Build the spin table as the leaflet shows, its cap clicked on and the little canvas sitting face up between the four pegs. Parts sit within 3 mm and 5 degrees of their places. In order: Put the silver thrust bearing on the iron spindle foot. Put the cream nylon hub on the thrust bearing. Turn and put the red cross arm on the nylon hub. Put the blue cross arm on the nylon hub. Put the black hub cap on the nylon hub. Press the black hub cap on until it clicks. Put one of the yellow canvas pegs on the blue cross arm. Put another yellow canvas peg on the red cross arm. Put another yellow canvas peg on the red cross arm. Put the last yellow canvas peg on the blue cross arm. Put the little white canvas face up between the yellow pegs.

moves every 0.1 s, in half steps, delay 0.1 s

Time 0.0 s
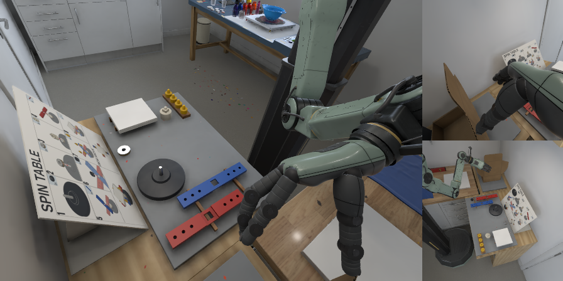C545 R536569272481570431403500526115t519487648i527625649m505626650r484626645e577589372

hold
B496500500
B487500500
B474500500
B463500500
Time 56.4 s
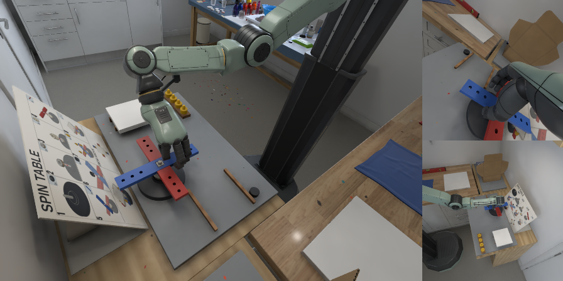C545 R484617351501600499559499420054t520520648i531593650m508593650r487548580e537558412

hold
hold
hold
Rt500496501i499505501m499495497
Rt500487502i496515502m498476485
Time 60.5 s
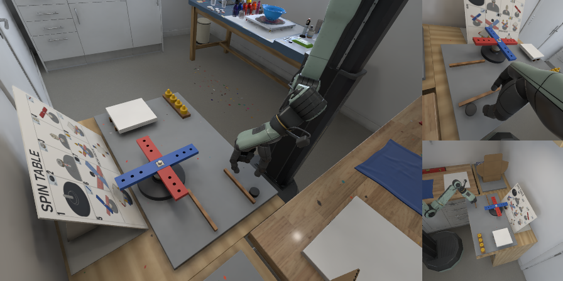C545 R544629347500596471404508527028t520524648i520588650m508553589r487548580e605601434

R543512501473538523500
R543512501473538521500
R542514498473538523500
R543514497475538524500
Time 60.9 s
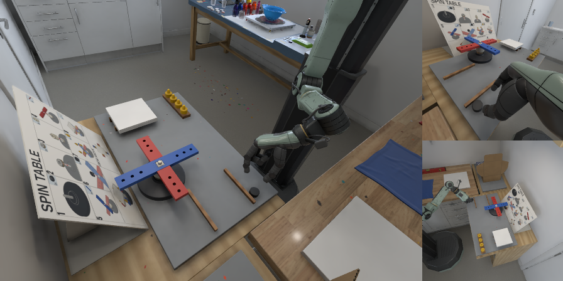C545 R551630347475587457414500551028t520524648i520588650m508553589r487548580e609602440

R542514498475540522500
R536510498476536520500
R530508496480528515500
R523508497486520512500
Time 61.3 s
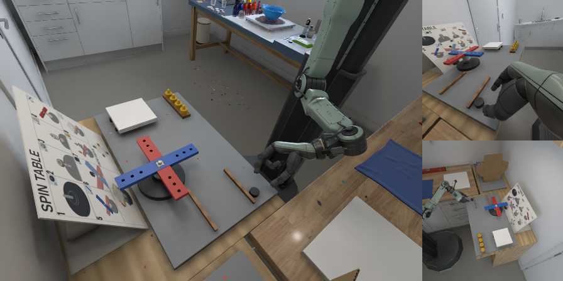C545 R559632346446570453433499574028t520524648i520588650m508553589r487548580e612602437

R515506500490514509500
R509502499494508504500
hold
hold
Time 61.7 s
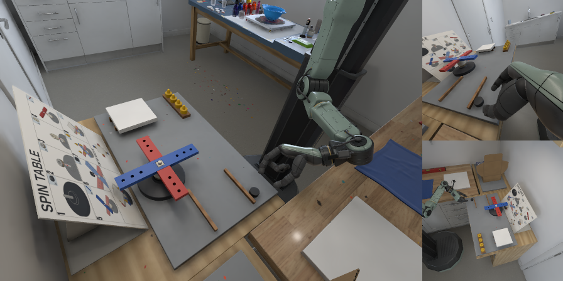C545 R561633346440565454439500579028t520524648i520588650m508553589r487548580e613602435

hold
hold
R485506489
R470512478
R464516473
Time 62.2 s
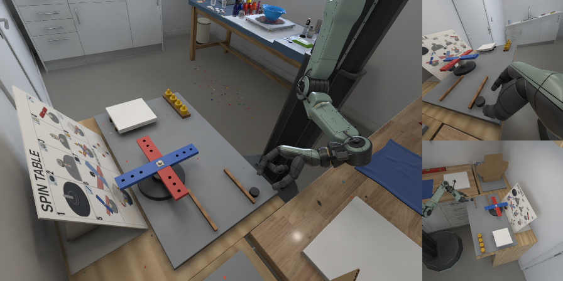C545 R559634344440565454439500579028t520524648i520588650m508553589r487548580e612601434

R462516471501500498500
R469520476
R478520484
R488516493
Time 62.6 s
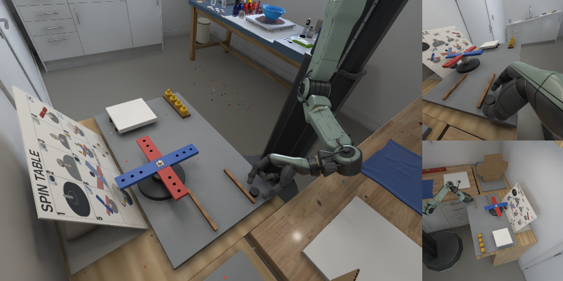C545 R551639338441566454439500579028t520524648i520588650m508553589r487548580e611600427

R493512495
hold
hold
hold
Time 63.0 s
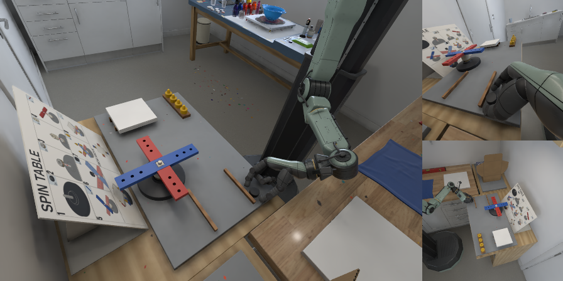C545 R550640337441566454439500579027t520524648i520588650m508553589r487548580e610600427

Rt500502500i500499500
Rt500505500i500495500
Rt500509500i501492500
Rt500511500i501490500
Rt500510500i501489500
hold
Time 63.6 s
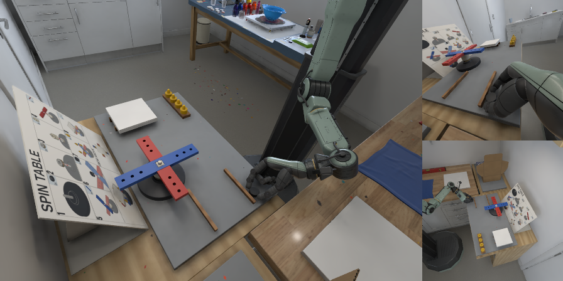C545 R550640337441566454439500579014t520533649i521580651m508553589r487548580e610600427

Rt500502499i500496499m500500499r500500499
Rt500507497i501492497m500500496r500500497
R500500500t501511496i502488496r500500496
R500488500i501489497m500500496
R497472501t501513497i501488497m500500496r500500496
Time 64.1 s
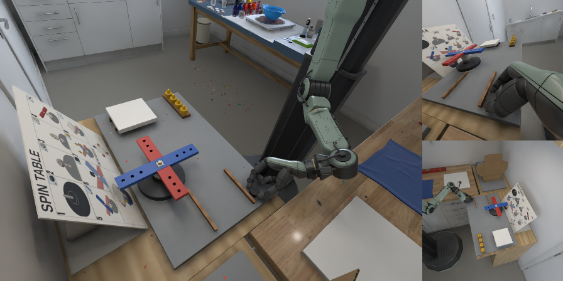C545 R550640337441566454439500579014t520533648i521579650m508553586r487548577e610600427

R484458502500498500500m500500496
R468448504500494500500i502488497m500500496r500500497
R449440507500490500500m500500496r500501497
R433432508499488502500
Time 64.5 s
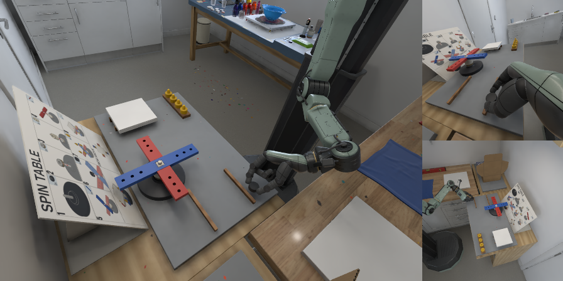C545 R545630338443566452436500577013t519533648i520579650m508553581r487548573e609600429

R426428510499488502500m500500497r500501497
R422432510499488502500m500501497r500501497
R413448510499486502500
R404468511499486502500
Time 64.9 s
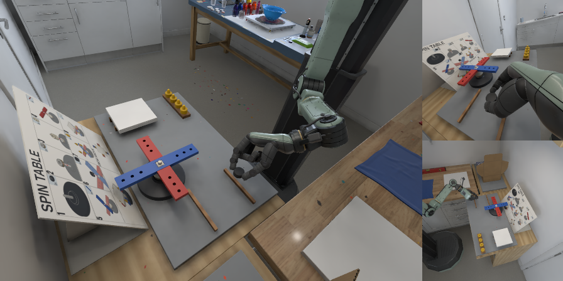C545 R528615340448566446429500570014t519533648i521579650m508554577r487550569e605601431

R398484510499486502500m500500499r499502499
R395494511499486502500
R394502513499488502500
R397504512499488502500
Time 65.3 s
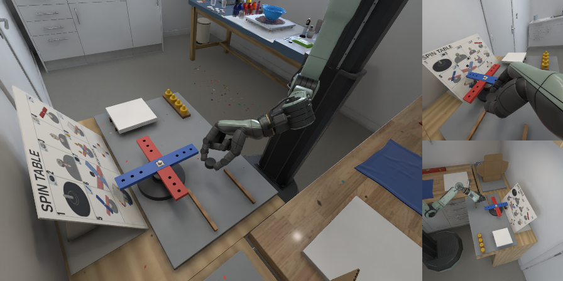C545 R508612342453566442422500562014t519533648i521579650m508554576r486552568e601600431

R399508511500488500500
R406512512500488500500
R419510511499490502500
R435510509499492502500
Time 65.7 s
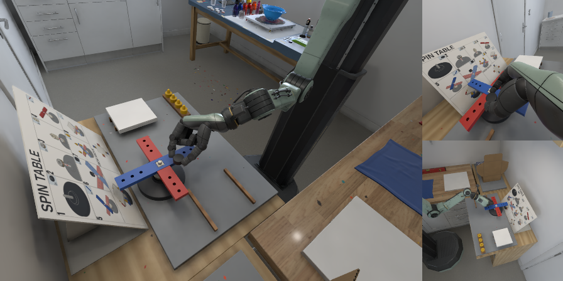C545 R486613344459566437416500554014t519533648i521579650m508554576r486552568e592598429

R455508504500494500500
R471506503
R486502503
hold
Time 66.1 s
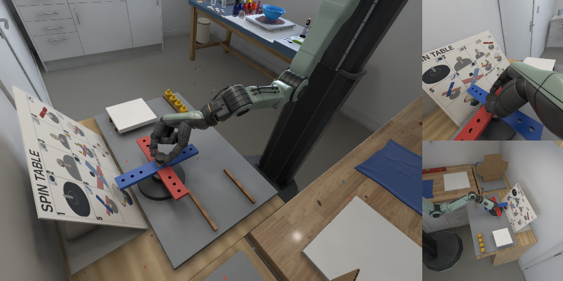C545 R475615346462566435414500550014t519533648i521579650m508554576r486552568e586597427

hold
hold
R501502498
hold
R500504496
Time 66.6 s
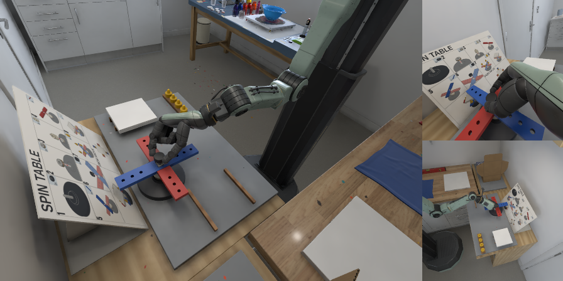C545 R475615346462566435414500550014t519533648i521579650m508554576r486552568e586597427

R502506494
R502508496
R500510500
R499510502
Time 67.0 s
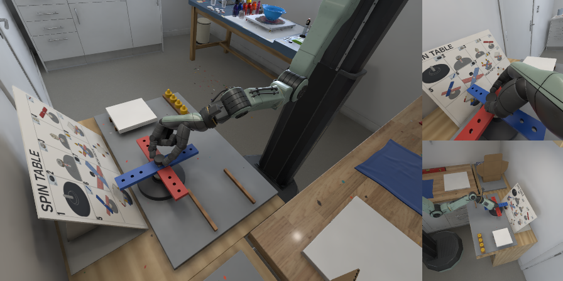C545 R475616345462566435414500550014t519533648i521579650m508554576r486552568e586597427

R499510502
R500512500
R500508500
hold
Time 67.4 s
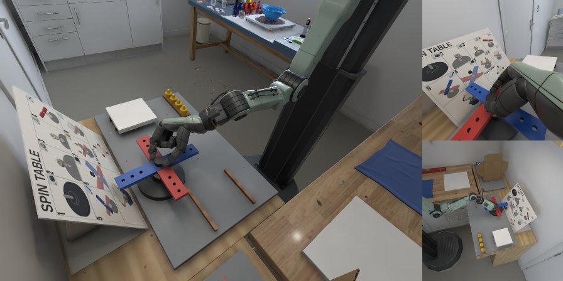C545 R475619345462566435414500550014t520533648i521579650m508554576r486552568e586597427

hold
Rt501509498i501491498
Rt500503499i500497499
Rt500499500i500501500
hold
Rt500499500i500501500
